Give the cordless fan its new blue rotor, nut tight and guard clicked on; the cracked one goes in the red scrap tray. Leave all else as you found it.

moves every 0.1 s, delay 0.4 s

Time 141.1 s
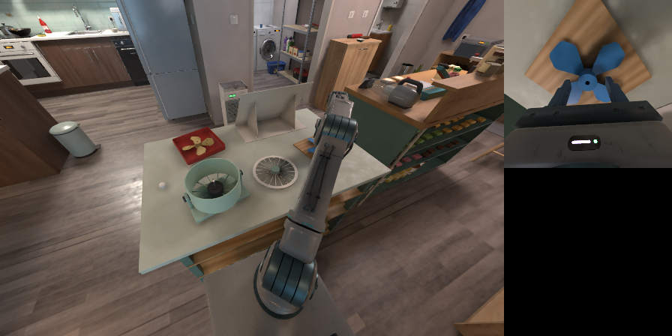C546 R593639431500600500401500513066e558567351 E478546

hold
R500500500500500500460
R500500500500500500460
R500500500500500500460
R500500500500500500463
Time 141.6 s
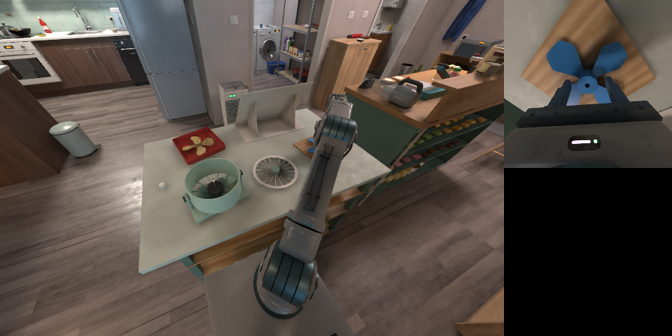C546 R592641431500600500401500513066e558568351 E478546

R499498499
R497488498
R493477495
R481474488500499500500
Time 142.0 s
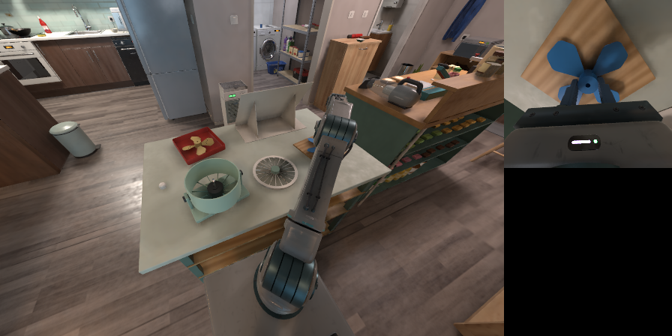C546 R593641431500600500401500513036e558568351 E478546

R469477481500497500500
R459481476500493500500
R456484473500490501500
R455486473499486501500
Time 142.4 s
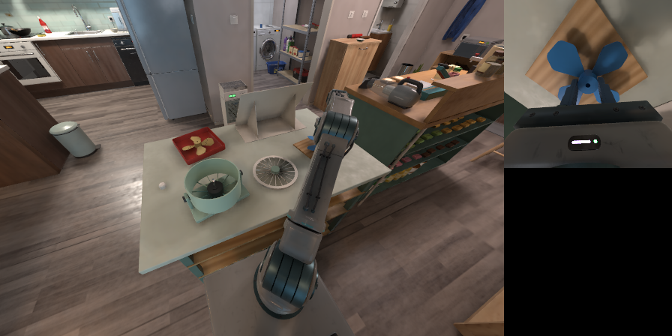C546 R590635429500600500401500513036e557565350 E478546

R455485473499483500500
R455485473499480500500
R454485473500479501500
R455486473500479501500
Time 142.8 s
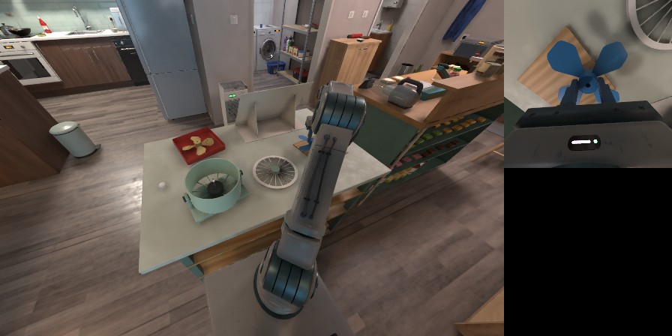C546 R573627419500600501400500501036e548548340 E478546

R455486473499479500500
R454486473499478500500
R454485473499478500500
R455485473500479500500
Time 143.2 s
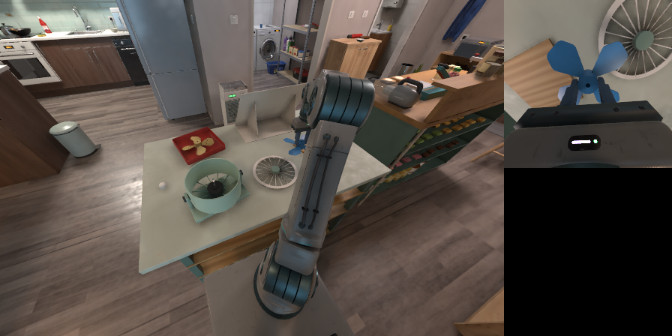C546 R554621407500600501404500472036e540536327 E478546

R455486473500479500500
R454486473499479501500
R455486473499478501500
R454486473500478500500
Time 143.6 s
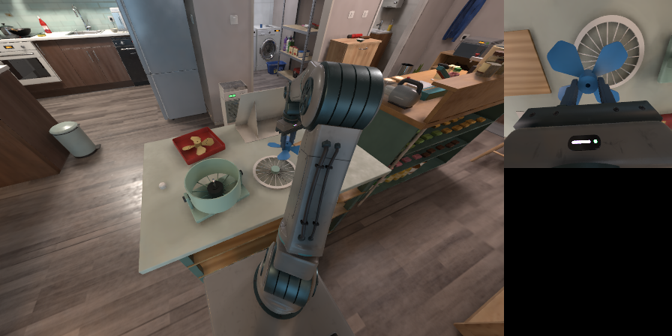C546 R535615396500600500417500444036e532527315 E478546

R454487472500479500500
R454491472499479500500
R454495472499479500500
R452498472500479500500
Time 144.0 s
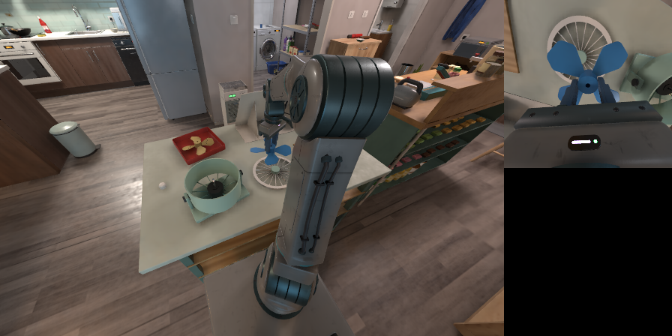C546 R516610384500600500439500420036e526523303 E478546

R452499472500479501500
R453500472500481501500
R454500472500484500500
R453500472500488500500
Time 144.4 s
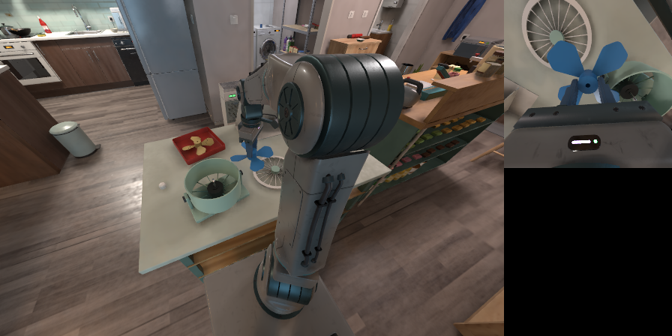C546 R496607372500600500467500406036e520520294 E478546

R455501474499491500500
R464506479499495501500
R475509485
R487507492
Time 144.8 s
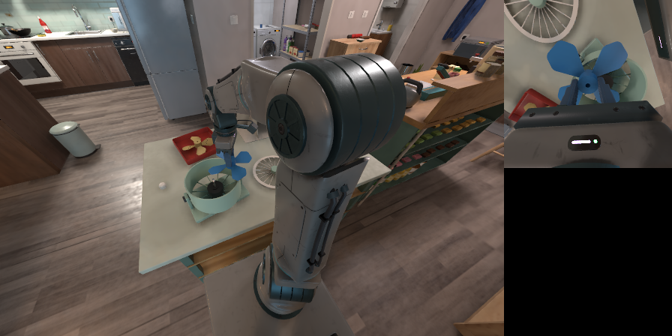C546 R476607360500600501492501400036e517519288 E478546

hold
hold
hold
hold
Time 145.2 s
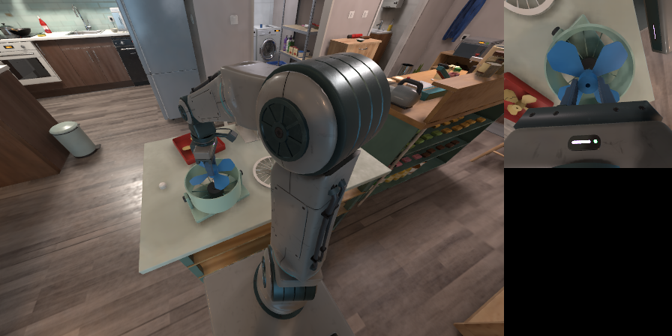C546 R463609352500600500498500400036e515519289 E478546

R500509500
R499516499
R499516500500499500500
R500510500
R500507500
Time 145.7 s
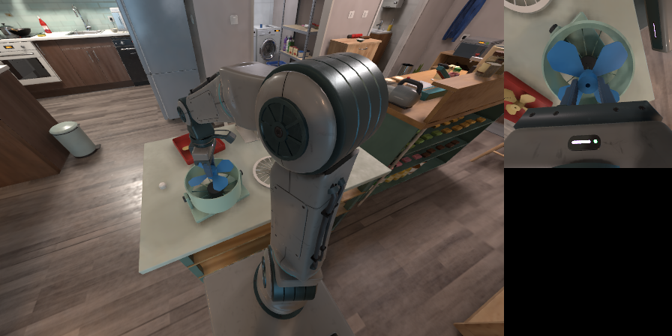C546 R463610352500600500498500400036e515519289 E478546

R500505500
R500503500
hold
hold
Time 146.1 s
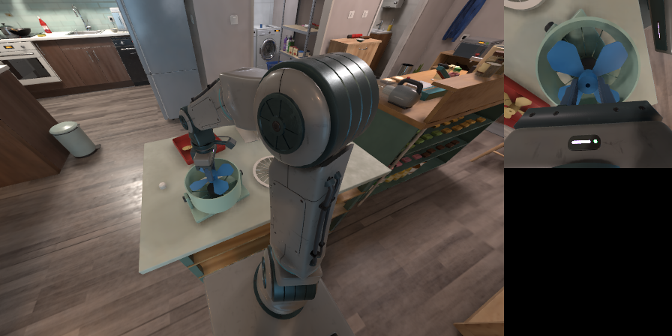C546 R462615352500600500499500400036e515520292 E478546

hold
R500509500
R500517500e502502512
R500520500
R500519500
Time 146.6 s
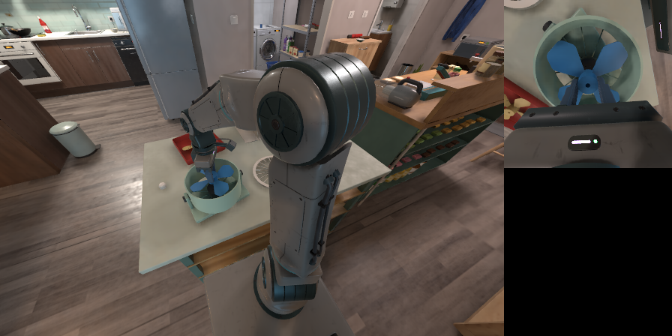C546 R462617352500600500499500400036e515520293 E478546

R500513499
R500508500
R500504500
hold
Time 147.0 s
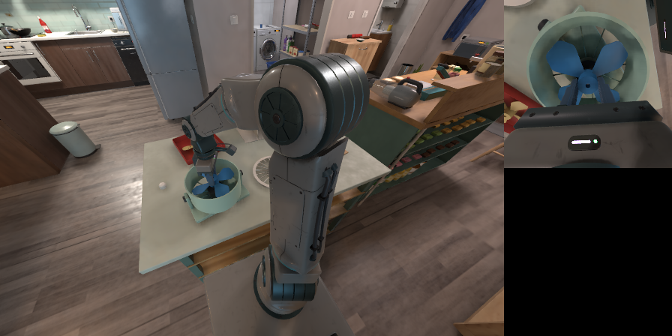C546 R462623352500600500499500400036e515521296 E478546

hold
R500502500500500500530
hold
hold
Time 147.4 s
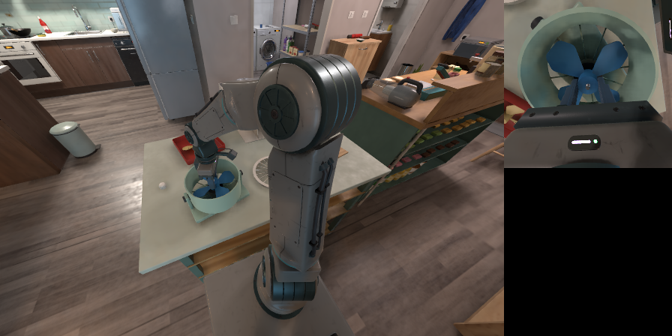C546 R462626352500600500499500400036e515521299 E478546

hold
R500493500
R500481500
R498470500500498499500
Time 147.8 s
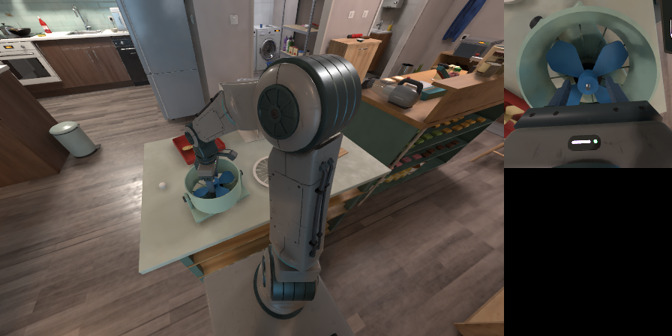C546 R462627352499600500499500400066e515521299 E478546

R494464501500495499500
R485469504500489500500
R471480506500481500500
R459492509500474500500
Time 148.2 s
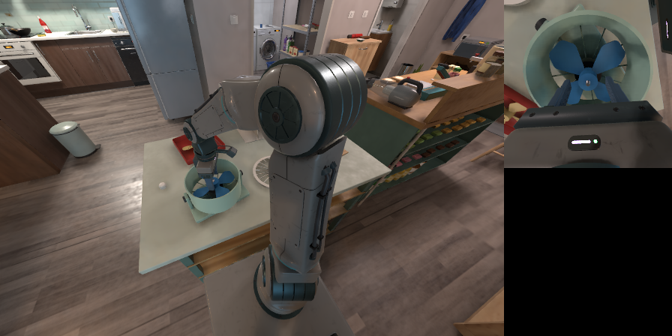C546 R462622352500600500499500400066e515521297 E478546

R451499510500470500500
R449501511500469500500
R448501511500468500500
R449505511500468500500
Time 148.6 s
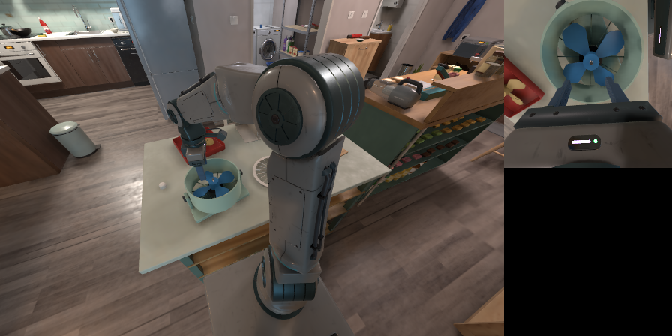C546 R453611354500600500520500402066e514521296 E478546

R450512509500468500500
R454522509500469500500
R459532508500469500500
R464537508501469500500e473534531
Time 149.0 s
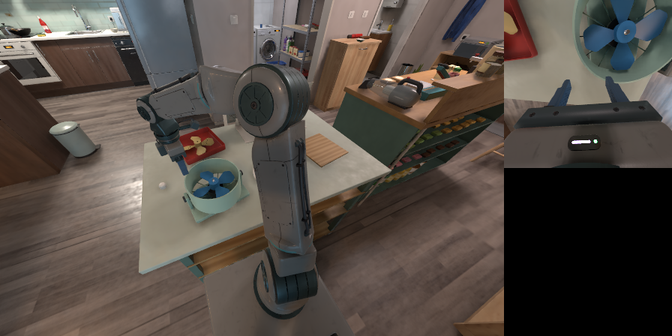C546 R432611358500600500562500422066e507528314 E478546

R465538507501470501500
R469534506500476501500
R476527505500483500500
R486517504501490500500
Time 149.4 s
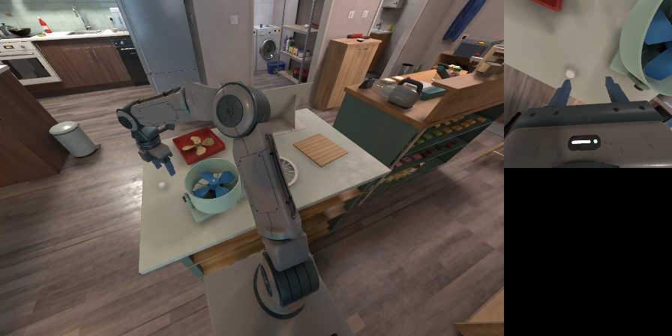C546 R413621362501600499591499458066e494540330 E478546

R494507502
R499501500
hold
hold
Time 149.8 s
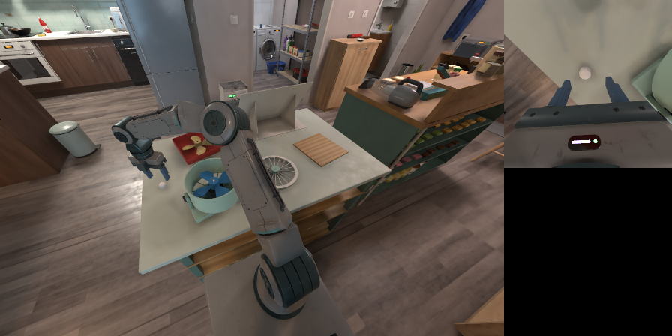C546 R402634364501600500599499488066e484553340 E478546

hold
R500509500
R500519499
R499524499
R500522499
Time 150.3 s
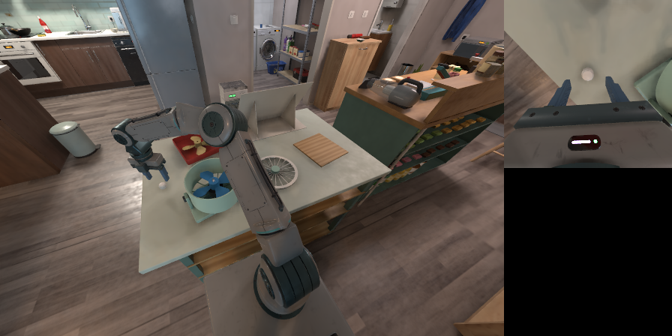C546 R401634364500600500599500490066e482555340 E478546

R500519500
R500514500
R500507500
hold
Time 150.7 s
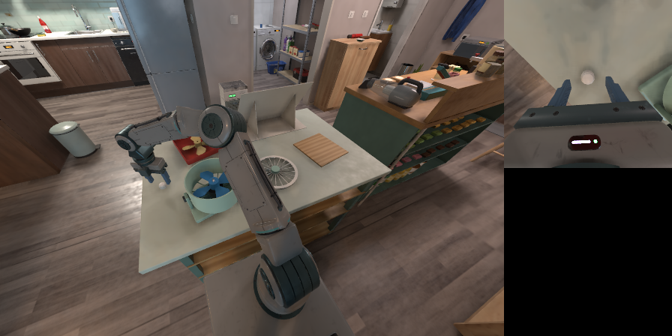C546 R401641364500600500599500490066e481557341 E478546

hold
hold
R500500500500501500460
R500500500500501500460
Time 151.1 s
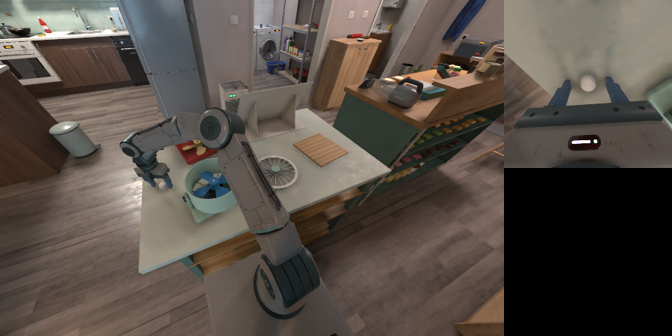C546 R401647364500600500599500490066e480559342 E478546

R500500500500500500460
R500499500500500500463
hold
hold
R501498500
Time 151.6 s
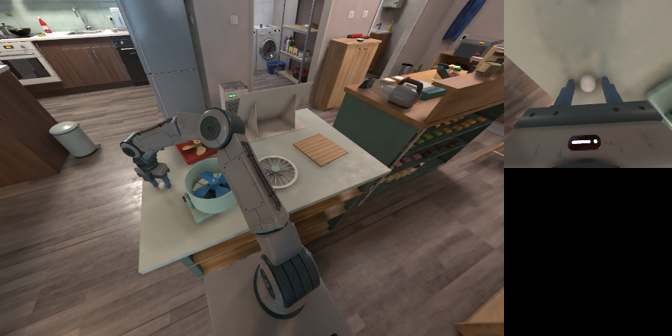C546 R401647364500600500599500489037e480559342 E478546

R502488500
R506476499500499500500
R515464497500497500500
R524459495499495500500
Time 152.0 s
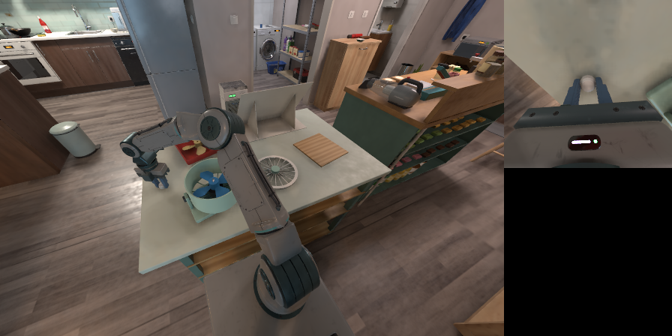C546 R400647364500600500599500489029e480559342 E478546

R531458494499490500500
R534461493500484500500e536474490
R535461493500481500500
R536462493499480499500
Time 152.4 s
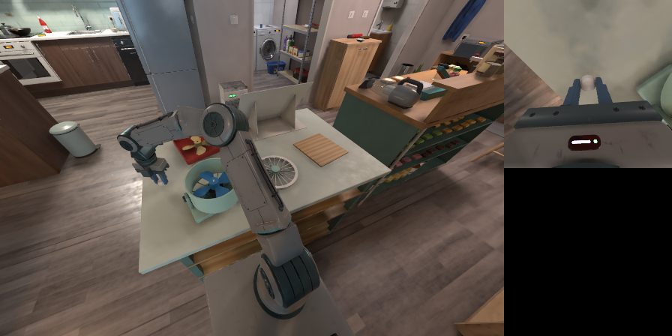C546 R404638364500600501600500491029e484554340 E478546

R539466492499479499500
R542472492500479499500
R547482491500479500500
R550492490499479500500
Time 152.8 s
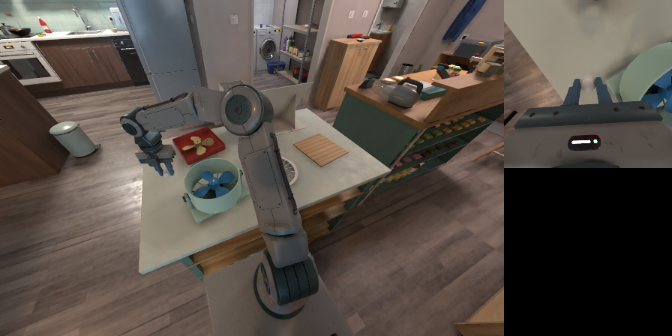C546 R417621361499600501599501511029e499542335 E478546

R552498490499479499500e541486476
R551500490499480499500e539488476
R546504491500483500500e535492478
R539509492500487500500e533499489
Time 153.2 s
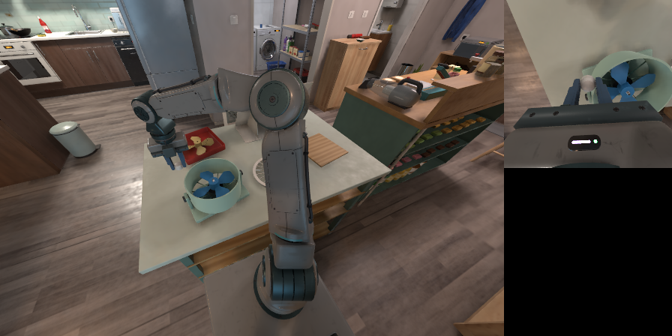C546 R435610357500600501591500540029e515533326 E478546

R525516495499492500500e526507505
R513519499499496500500e514508511
R504513500e504504507
Re500501502
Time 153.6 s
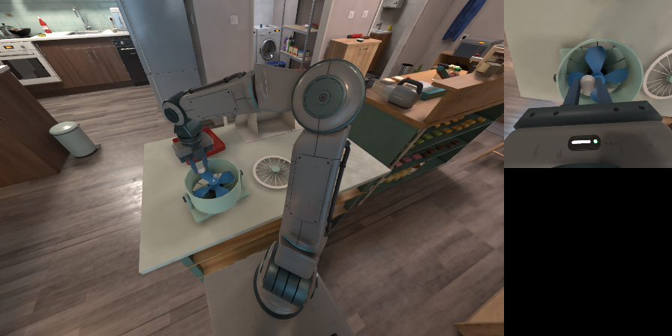C546 R455610353500600501577500564029e531528316 E478546

hold
R500500500
R500501500
R500506500
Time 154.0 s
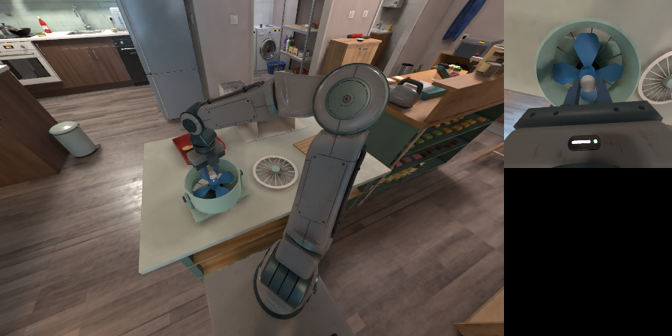C546 R463616352500600500571500570029e539530317 E478546

R500511500
R500510500
R500507500
R500506500
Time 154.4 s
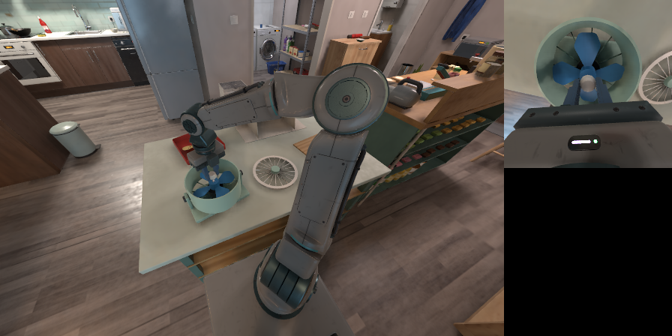C546 R463617352500600500571500570029e539530318 E478546

R500505500
R500503500
hold
hold
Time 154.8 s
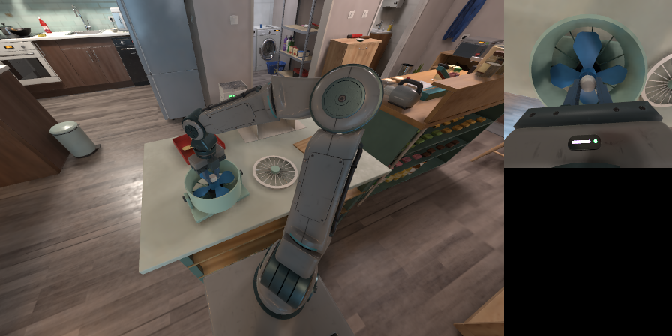C546 R463621352500600500571500570029e538530319 E478546

R500502500500523500500
R500502500500547500500
R500502500500557500500
R500502500500558500500
R500502500500558500500
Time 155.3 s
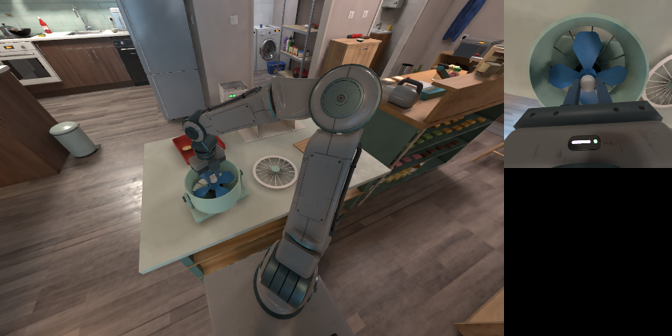C546 R463621352500600500571500570029e538531320 E478546

R500502500500558501500
R500502500500558501500
R500502500500558501500
R500502500500558501500
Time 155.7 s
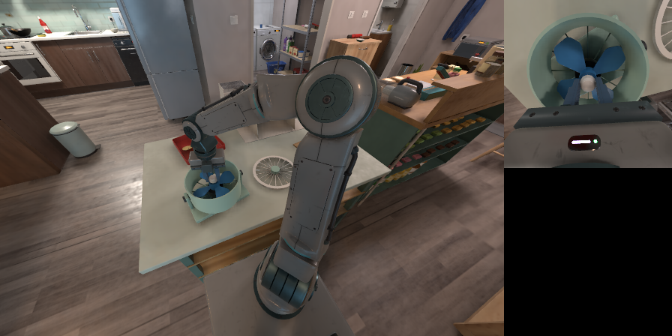C546 R463621352500600500600500504029e529525309 E478546

R500502500500558501500
R500502500500558501500
R500502500500558500500
R500502500500558500500
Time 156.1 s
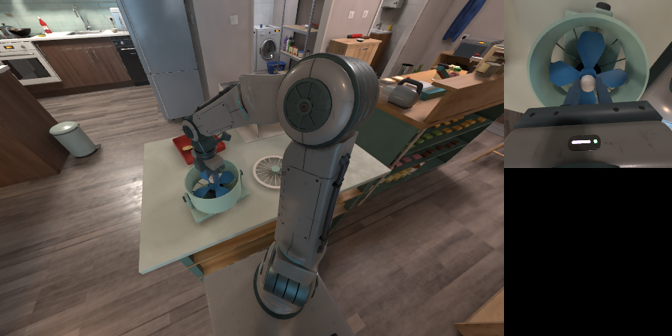C546 R463622352500600500570500428029e522522302 E478546

R500502500500558501500
R500502500501558501500
R500502500501558500500
R500502500500558500500
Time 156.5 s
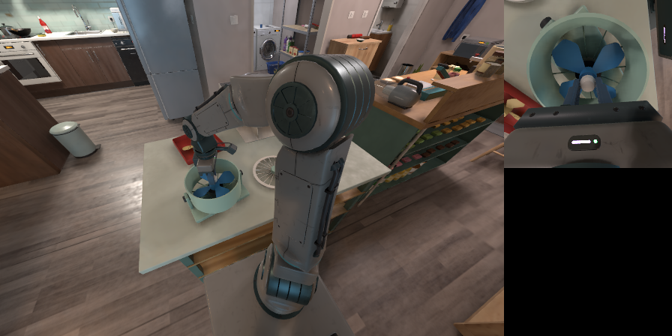C546 R463622352500600500494500400029e518521299 E478546

R500502500500558501500
R500502500500559501500
R500502500500559501500e500500500
R500502499500558501500
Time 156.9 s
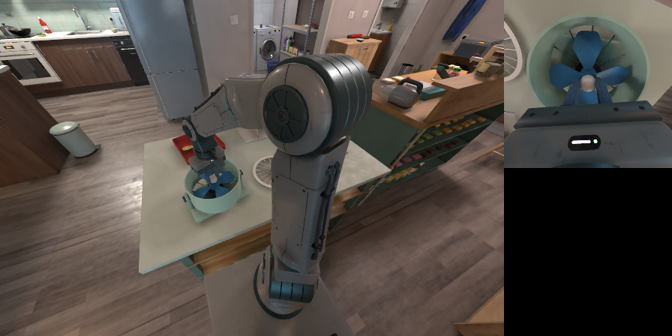C546 R463622352500600500422500438029e516521297 E478546

R500502499500558501500
R500502499500558501500
R500502499500558501500
R500502499500558501500
